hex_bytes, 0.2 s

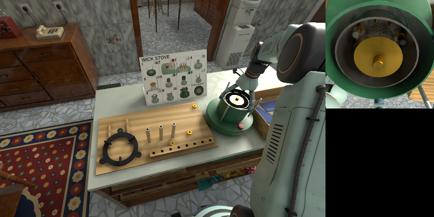R 389 540 521, 0 100 0, 99 0 -13, 142, tips 0 -84 145, 70 40 146, -72 41 145. Base. Head -12 50. Camera 1534, 0 77 64, 100 0 0

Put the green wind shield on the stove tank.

8048018408008008000E77F37FE7FD8107FF8038107FF7FD800800800800800
